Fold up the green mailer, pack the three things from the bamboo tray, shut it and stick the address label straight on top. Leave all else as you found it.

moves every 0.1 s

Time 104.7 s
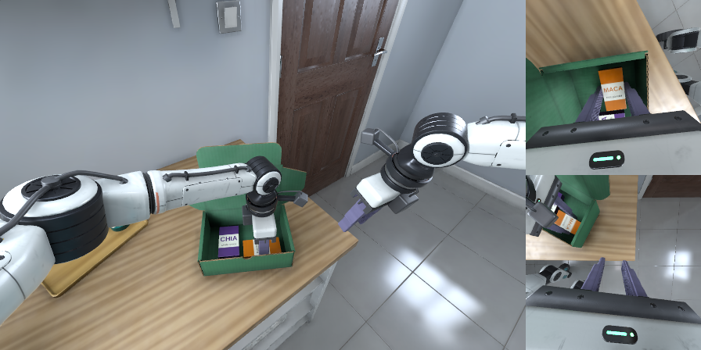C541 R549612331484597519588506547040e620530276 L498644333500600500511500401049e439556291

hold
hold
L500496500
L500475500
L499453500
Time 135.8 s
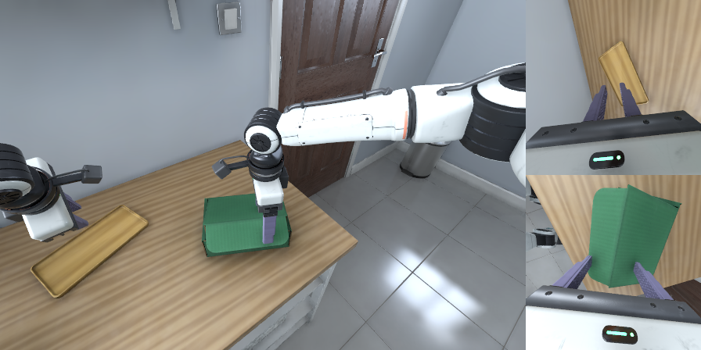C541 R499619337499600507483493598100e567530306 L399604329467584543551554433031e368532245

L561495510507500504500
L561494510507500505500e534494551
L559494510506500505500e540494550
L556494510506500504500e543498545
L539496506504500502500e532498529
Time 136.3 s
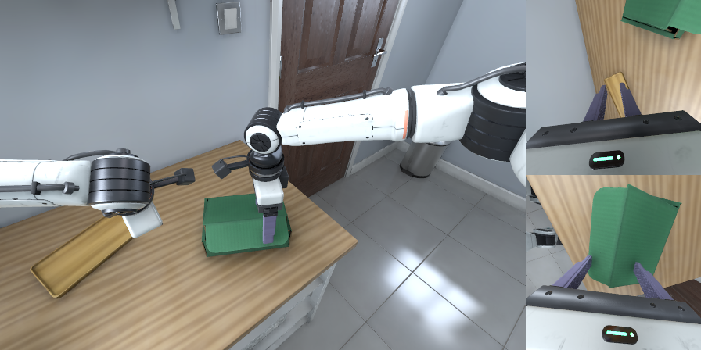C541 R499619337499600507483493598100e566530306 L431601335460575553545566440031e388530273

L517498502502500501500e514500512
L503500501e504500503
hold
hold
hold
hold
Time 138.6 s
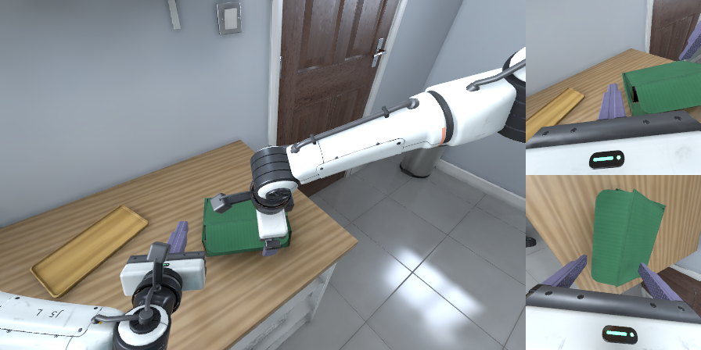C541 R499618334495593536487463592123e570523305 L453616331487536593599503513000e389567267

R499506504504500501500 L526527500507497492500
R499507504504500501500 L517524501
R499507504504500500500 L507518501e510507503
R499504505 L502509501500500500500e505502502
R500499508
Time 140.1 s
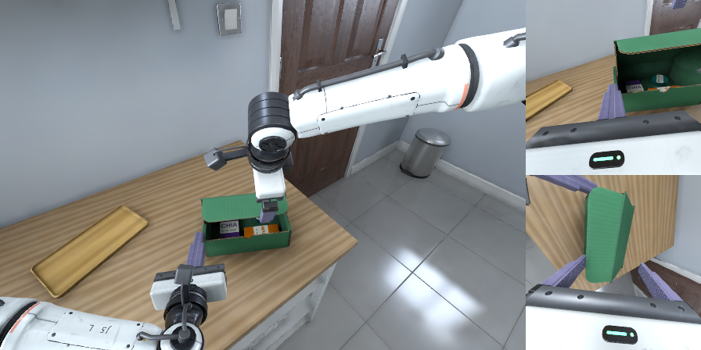C541 R497600345494591541487458590123e571515303 L459625331486532594599499515000e398577269

R500498502
hold
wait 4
R499501501
hold
R500501500
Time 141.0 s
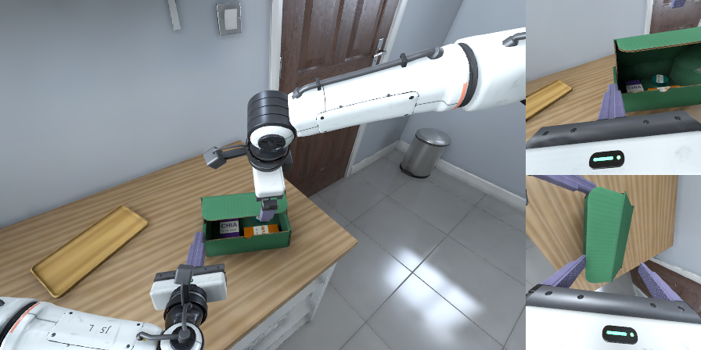C541 R497600345494591542487458590123e571515303 L459625331486532594599499515000e398577269

hold
R501500499499500500490 L501499500499500500511
R502501494495500500500 L502494499
R502501488490499499469 L504488499499500500522
R502496488485499498500 L505484501498499500500
R502492493482500497476 L506485501498499499500
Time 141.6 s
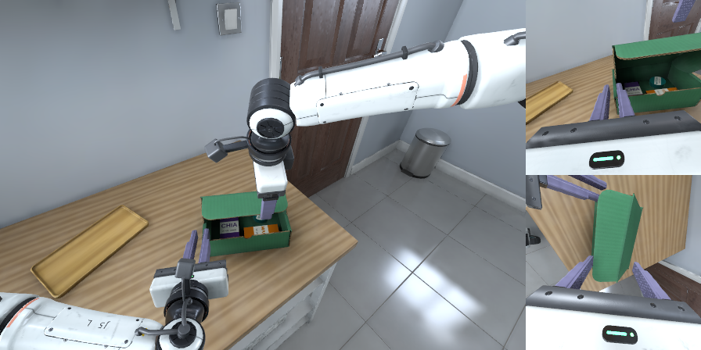C541 R498599341496596528486471595092e572516303 L461621331486534593599499515022e398576270

R499496505482500497500 L506491506
R497502515485500498500 L506498511e506497507
R498503512491500499500 L503503515e505496506
L499505517
L498506516
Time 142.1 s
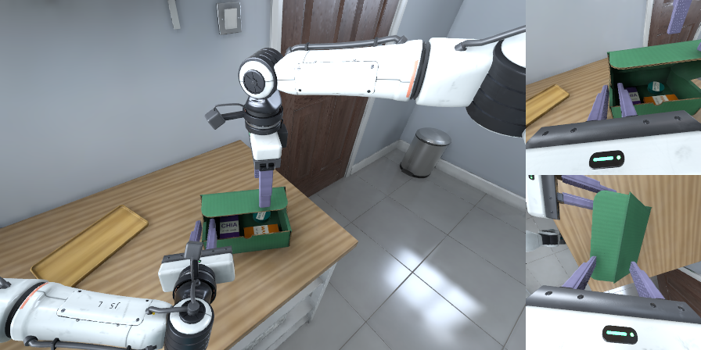C541 R498598345499600506485494599080e564521305 L463620337486535593599498516022e400575272

L497506515500500500478
L499504510
hold
L500500499
hold
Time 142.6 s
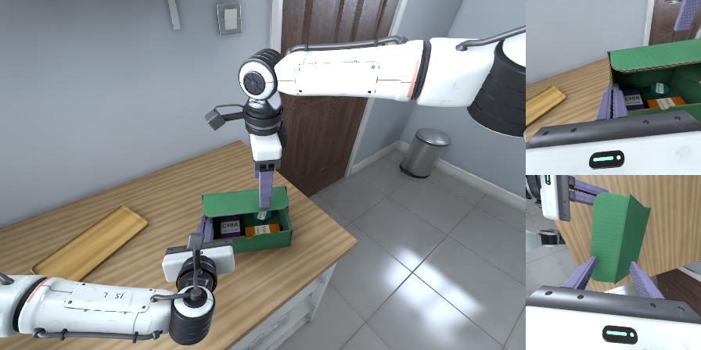C541 R498598345499600507485493599080e564521305 L462622341486535593599498516002e401575273

hold
hold
hold
R501506502
R501511503
R501512503499500500500
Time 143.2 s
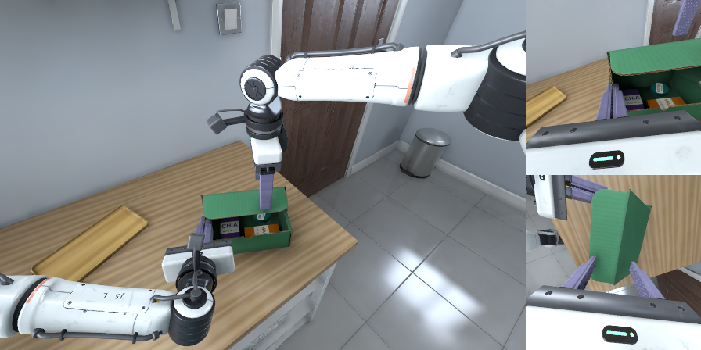C541 R498601345499600506485494599080e564523305 L462622341486535593599499516002e400575273

R500511503497500499497
R500509503492500499500
R500508503488500498500
R500508503487500498500
R499508502487500498496
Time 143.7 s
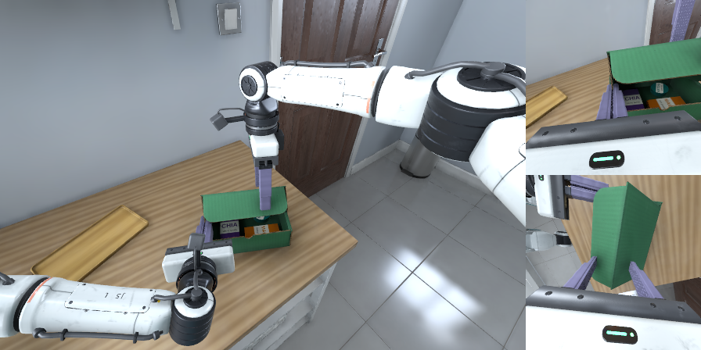C541 R498606347502599486485514598075e555530307 L462622341485535592599499516002e401575273

R499508502488500498500
R499507503491500498490
R499507504501500500500
R499509504510500501486e525489503
R501509505513500502500
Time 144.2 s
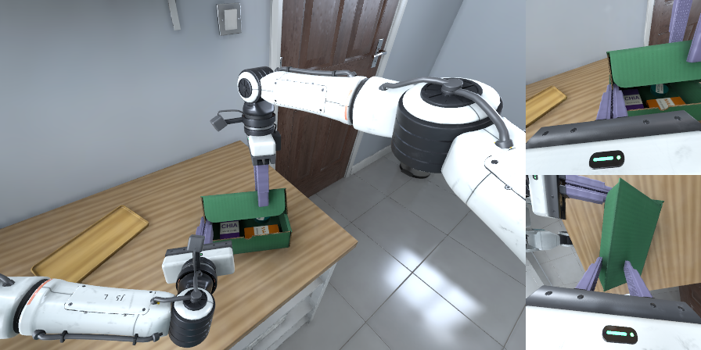C541 R497609349503599486485515598052e547534306 L462622341486535593599499516002e400575273

R500508504512500502500 L500499501
R500506504508501501500
R500504503504501501500
R500504502502500501500
R501503501
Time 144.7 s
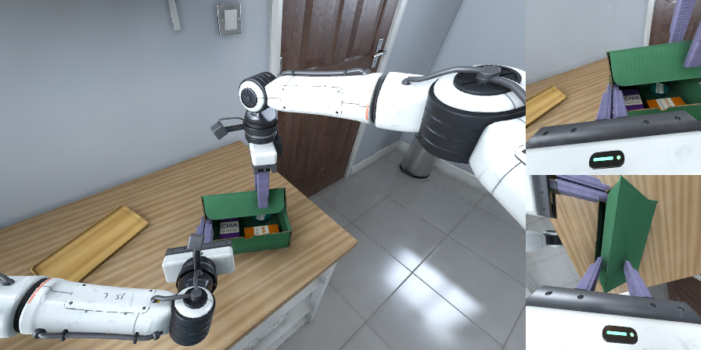C541 R497610350501600496485504599052e555531307 L462622341485535593599499516002e401575273

hold
hold
L500499500500500500512
hold
hold
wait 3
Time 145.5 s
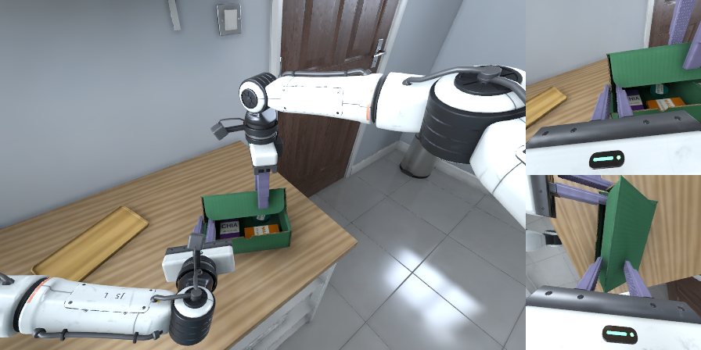C541 R497611350500600496485504599052e555531307 L462621341485535593599499516014e401575273

L501498490
L502491472e497502498
L499488467500500500504e494501497
L490489479e489497495
R501504500504500500500 L479489491497502504509e479484493
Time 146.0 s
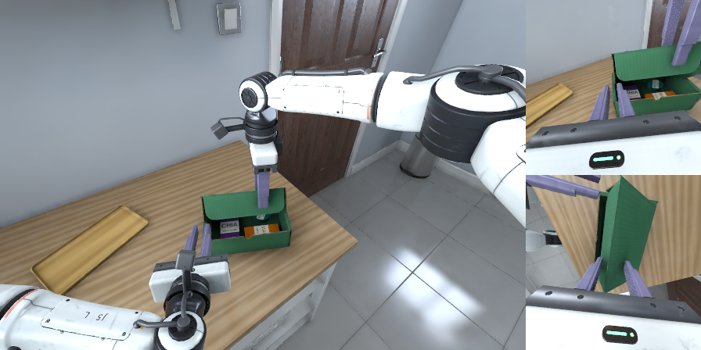C541 R497610350500600496485504599052e555531307 L461616330486535593599498516018e398574271

R501509496511500501500 L468487497492505510500
R501513493516500502500e524486498 L466485501486508518504
R501514492517500503500 L474485504480511525500
R502514493516500503500 L480487506477512528505
R502515494515500503500 L481488507476513529500e496455507
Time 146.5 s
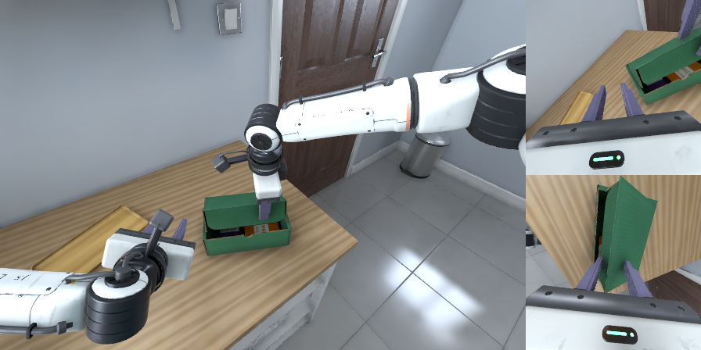C541 R498617346497597524485476596052e566525306 L446609331484555582593536494036e384553268

R501516495515500502500 L480488507476513530505e502455510
R501516495515500502500 L480487506476513530500
R500512496512500502500 L481488506476513530505
R500506498 L481488506476513529500
L485491504481510523500
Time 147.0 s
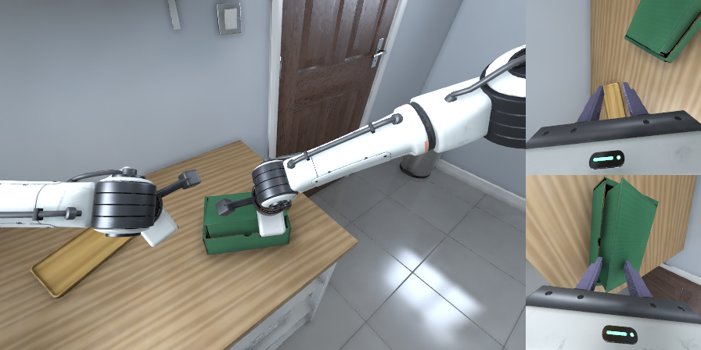C541 R498623344493589546486453587052e567525306 L435601335465574558555566449046e389533274

L492496502491505512500
hold
L499500500499500500500
hold
L500500500500500500500
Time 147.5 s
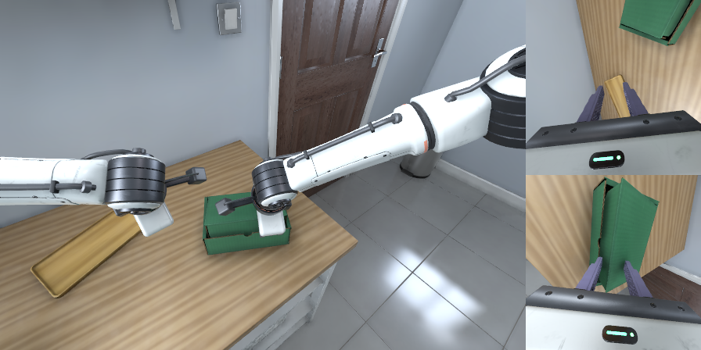C541 R498623344493589545486454588052e567525306 L433600335460575553546567441046e391531276

L500501500
R500500501495500499500 L486503498499500499500
R501498500487500498500 L461505494496500497500e467499470
R500497498483500498511 L442506491494500495500e455499453
R499498496485500498500 L438506489493500494500e458501447
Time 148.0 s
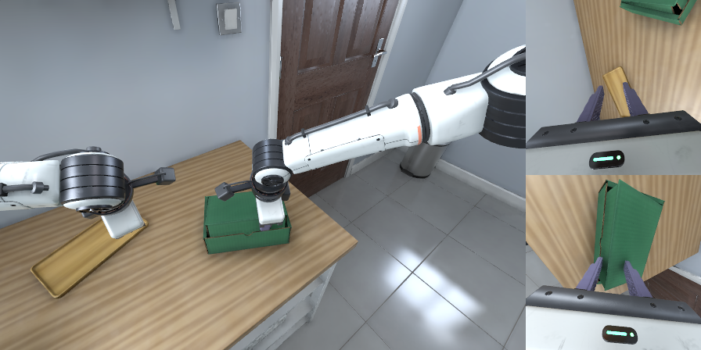C541 R498622344495595531485469594051e567525306 L418602333463579549548561438046e379531264

R500500494488500498524 L439506490493500495500e465505448
R501500493489500498500 L439506490494500495500e472505449
R501498493490500499508 L438506490494500495500
R501500492491500499500 L439506490494500496500
R501502494493500499500e495502501 L439506489494500497500
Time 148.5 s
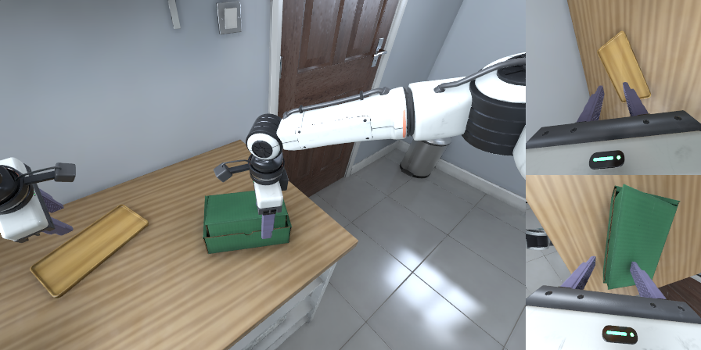C541 R499621340498599510485489598083e565528306 L384605327471588539554548431046e365533237

R501508495 L439506487495500498500
R501512497 L439506485498500499500
R501514497 L440506483
R500514498 L440505483
R500513499 L441504483501500501500
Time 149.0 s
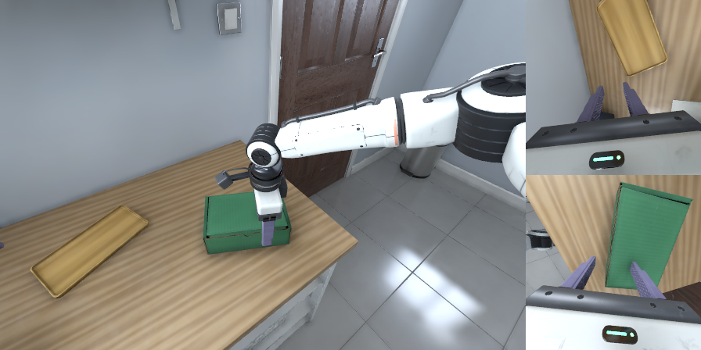C541 R499627339498600508484492598083e564531307 L350608318474590535555544429046e362538220

R500510500 L441505482502500502500
L440505481
L440505481501500502500
L441506482501500502500
L441506482502500501500
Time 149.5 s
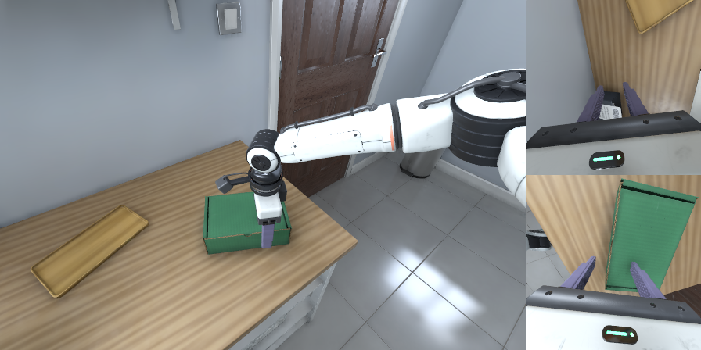C541 R499629339499600508485492598083e564532307 L317612308472588537554547430046e362540213

L440505483502500501500
L441505483501500502500
L443505483501500502500e500499525
L456503488501500502500
L477501495
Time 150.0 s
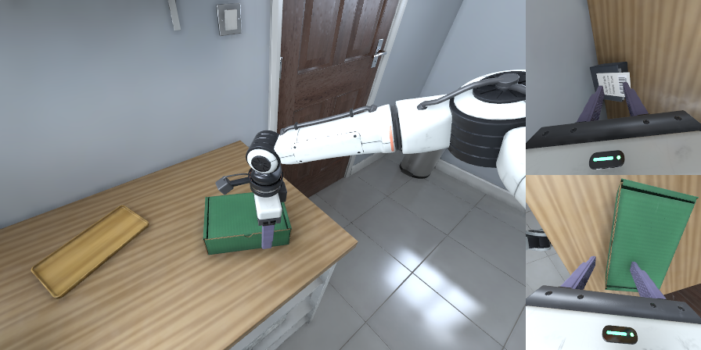C541 R499630339499600508485492598083e564532307 L287614298471587540553550431046e362541223

L494501499
hold
hold
hold
hold
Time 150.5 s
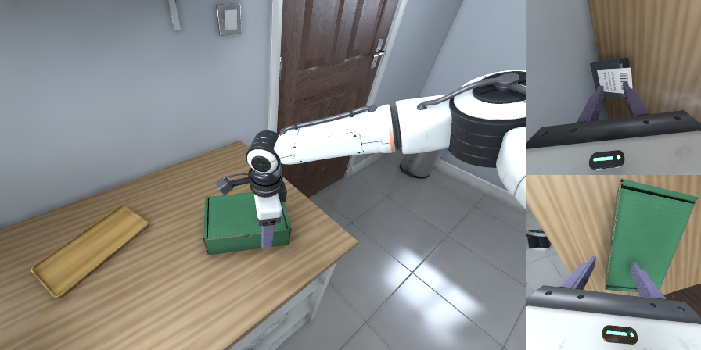C541 R499630339499600508485492598083e563532307 L285615298470587540553550431046e362541224

R501487503499504500496 L502511497
R502473507499510501481 L505522493
R504473514500521503500 L505524493
R506483520501531504467e503490498 L503522496
R506489524501536505500 L500519502
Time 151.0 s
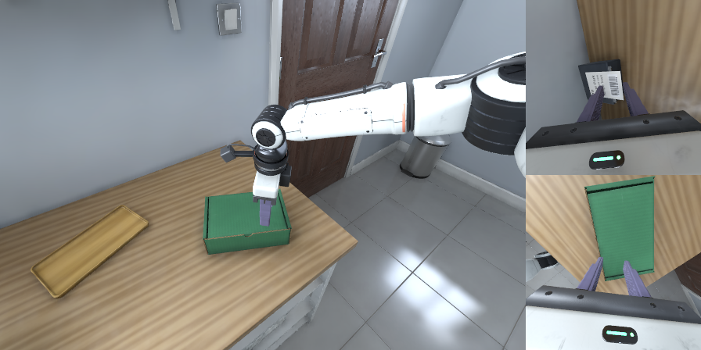C541 R501619346497600509522492597049e565527306 L287625295470587540553550431046e362543223

R506490526501538505484 L497515505
R507490526501538505500 L496507505
R507490525501538505485e497497500 L497500504
R507490525502538505500e495495500 L499495502
R507490526502538505482e492496501 L499492501
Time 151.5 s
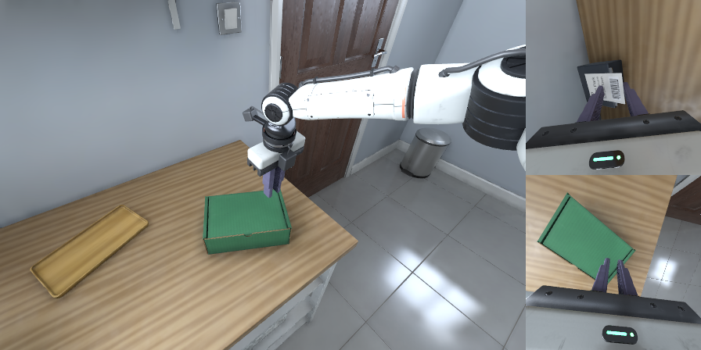C541 R505613360496599514582495556008e565526306 L285626297470587540553550431046e363545228

R507490526501540505500e491498500 L498491501
R507490525501538505500e490500501 L498493501500500500460
R504494516501524503500 L499496501500500500460
L500498501500500500460
L500500500500500500460
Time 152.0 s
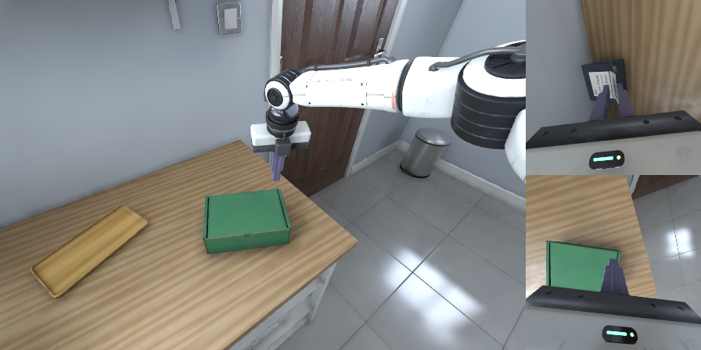C541 R507610368497599517599500515000e561525306 L285623298470587540553550431008e363544228

hold
hold
hold
hold
L500494500
L500486500
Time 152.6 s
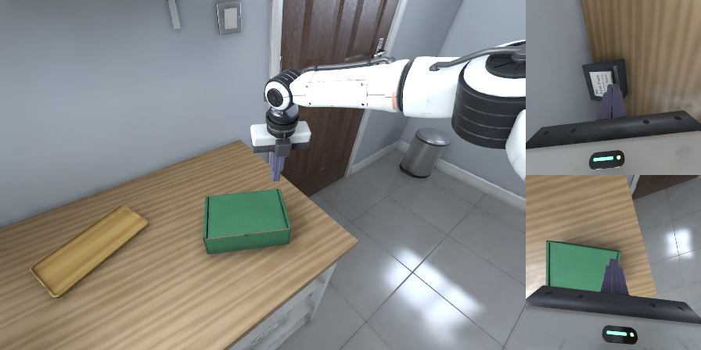C541 R507610368497599517599500515000e561525306 L285621298470587540553550431000e363544227

L499479501
L499475502
L501467503
L506463504
L524472510
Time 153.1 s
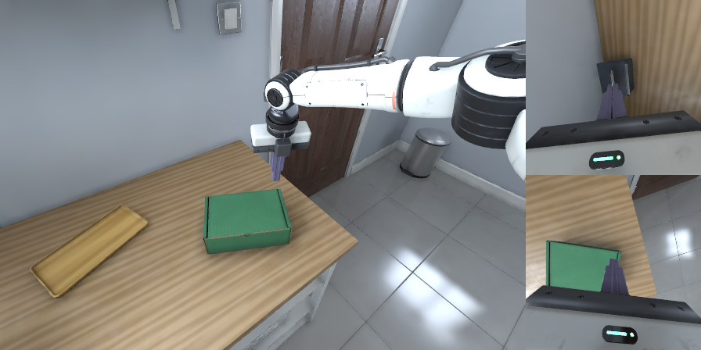C541 R507610368497599517599500515000e561525306 L287605300470587540553550431000e362540223

L542485517
L551493521
L553496522
L553496523
L553497522
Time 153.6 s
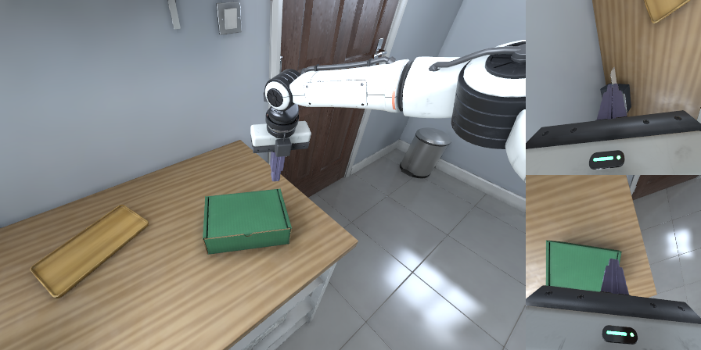C541 R507610368497599517599500515000e561525306 L315601311469586540553550431000e362539214

L554497522
L554497522e500496509
Re500499499 L554498520501500500500e500493512
L555499519
L555498516502500501500
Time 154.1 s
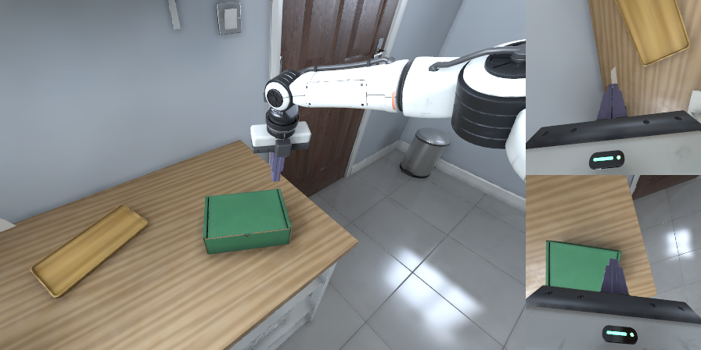C541 R507610368497599517599500515000e561525306 L345599323468586541552552432000e362537219

L556500512503500502500
L556500510505500503500
L556502507506500504500
L557502506506500504500
L557502506506500504500
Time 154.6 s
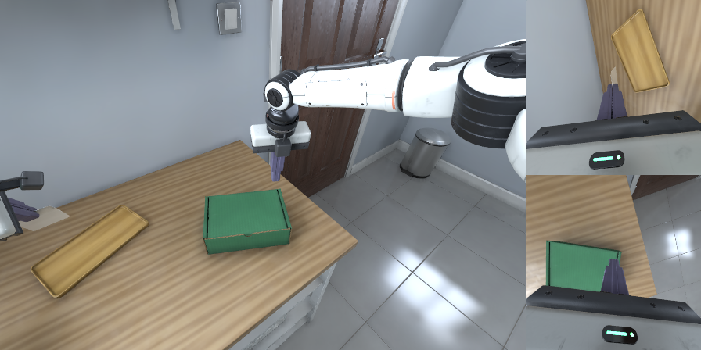C541 R507610368497599517599500515000e561525306 L377600327462578549548562438000e363536229

L557503506506500504500e509494537
L557503506506500504500e513493543
L557502506506500504500e520496550
L557502505506500504500e525500552
L557501505507502504500e532503552
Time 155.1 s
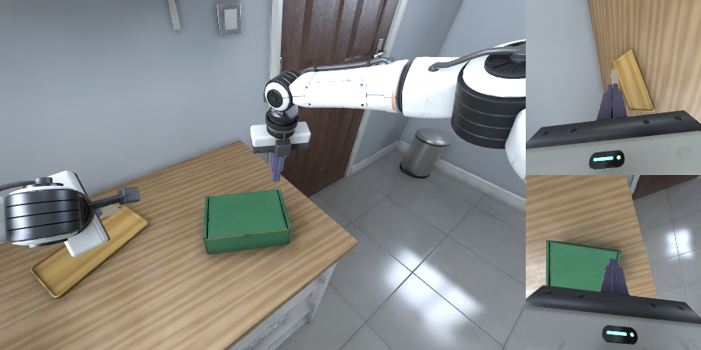C541 R507610368497599517599500515000e561525306 L408601330456568559541574446000e373535254

L557502503507503504500
L557501500508505504500
L557500498509507504500
L557501497509509504500e543510536
L557502498509510504500
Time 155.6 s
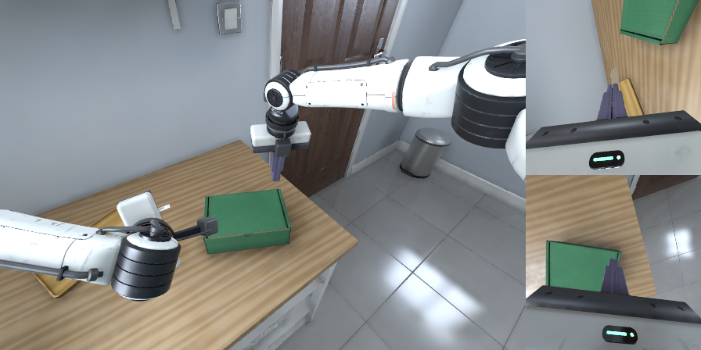C541 R507610368497599517599500515000e561525306 L440601330459553574528585455000e394539279

L557503501509511504500
L556506504510511504500
L555509510510511504500e549514518
L554512514509511504500e548513513
L553514517509511504500e545516508
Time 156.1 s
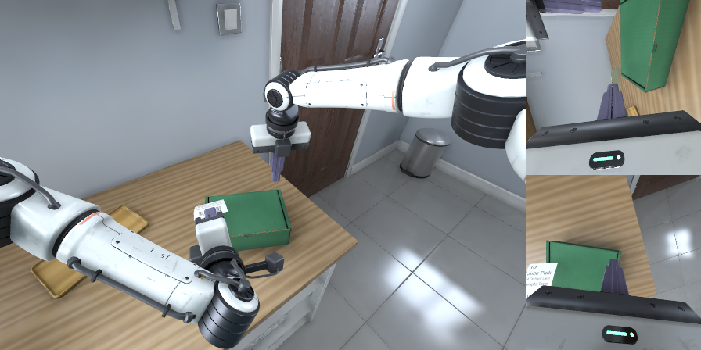C541 R507610368497599517599500515000e561525306 L471607335472535589513594467000e422549290

L552515518509511504500e542515505
L550515519509511504500e540513502
L545514517508510503500e535513499
L528508511505506502500
L511504505502503501500
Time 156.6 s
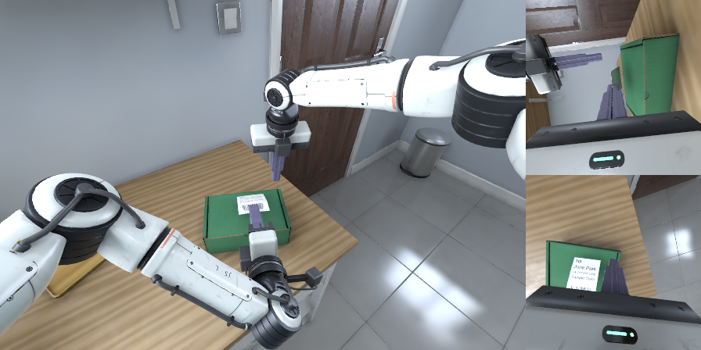C541 R507610368497599517599500515000e561525306 L493612343484520597503598480000e442556291

hold
hold
hold
hold
R490505499 L499508502498500499500
R480511497 L499515504496501499500
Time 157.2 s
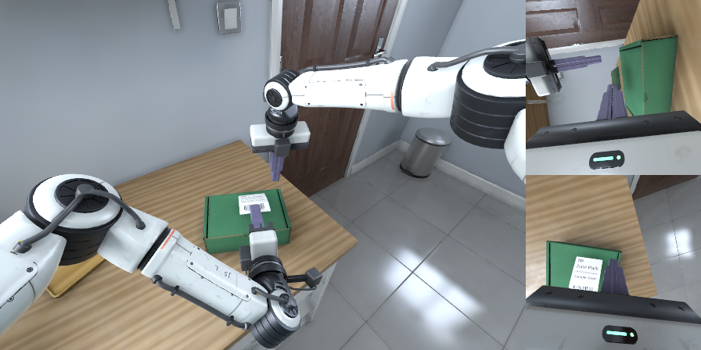C541 R505611368497599517599500515000e560526306 L493614344485521597504598479000e442557291

R476513496 L499517504494501499500
R477513497 L500515502493501499500
R477513496 L501513499491501499500
R478513496 L501511498490500499500
R484517498 L500506499494500499500
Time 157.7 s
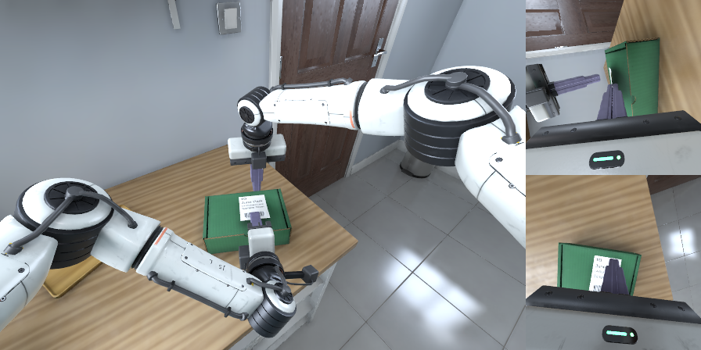C541 R492618366497599517599500515000e549532306 L493622344487536593505593465000e439558291

R491521499
R495519500e492510499
R497515500e494506499
R499513500 L500500500
R501511500
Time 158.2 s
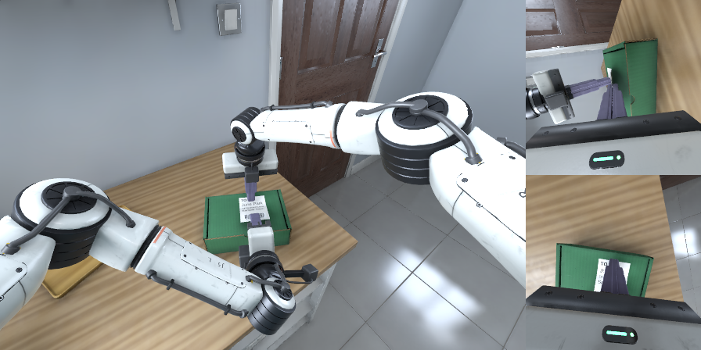C541 R489628365497599517599500515000e544538306 L493623344487537592506593463000e438558291

R501509501
L501501499500500500513
hold
hold
hold
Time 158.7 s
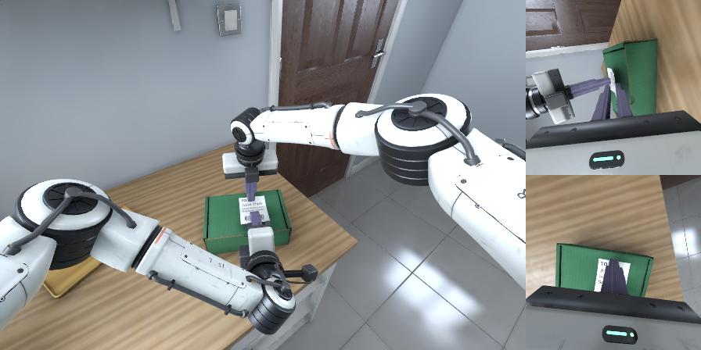C541 R489628366497599517599500515000e544539306 L493623345487537592505593464013e439558291

hold
hold
L501499486499500500500
R501508500 L499497474497500500510e499498501
R501500498 L485492475491500499500e480486503
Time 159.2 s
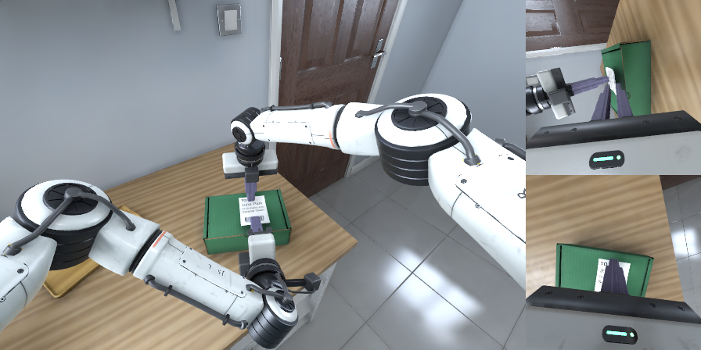C541 R489627366497598517599500515000e544538306 L493622338488539591505592462013e438558291

R502492494 L468486482484499498522e457473502
R503492482 L458482484480499497500e442467496
R504499472 L455479483479499497533e436463489
R503510479500501500500 L455479484479499497500e437464482
R501515493e501500499 L458481485480499497500e443468476
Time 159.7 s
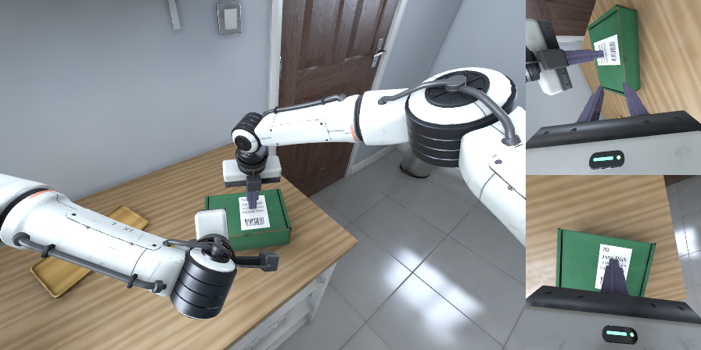C541 R491627357497598518599500515000e551532307 L472612328489569572510573432046e408540287

R500511499e498505500 L474489491487500498500
R500508499 L492497498
R500500497 L500501502
R501492493
R502491481
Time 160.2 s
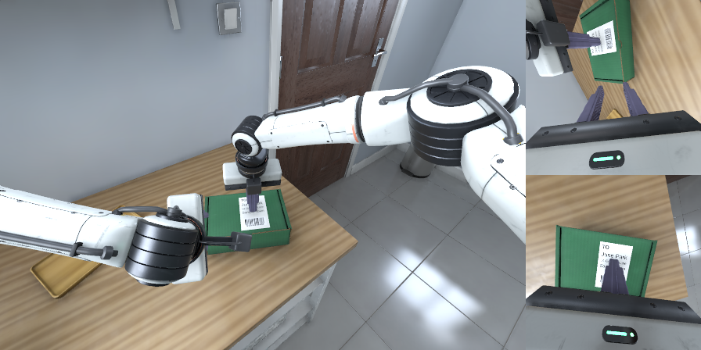C542 R491626354497599517599500515000e552531306 L465609325491577564511564424046e400535282

R504497472
R504510480
R501517493e499504500
R500513498
R499510499
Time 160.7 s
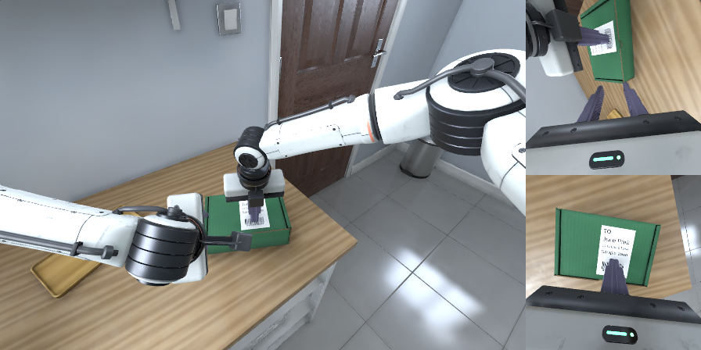C541 R492628347497598518599500515000e555528307 L465609326491576564511565424046e400536283

hold
hold
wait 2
L499501502
hold
hold
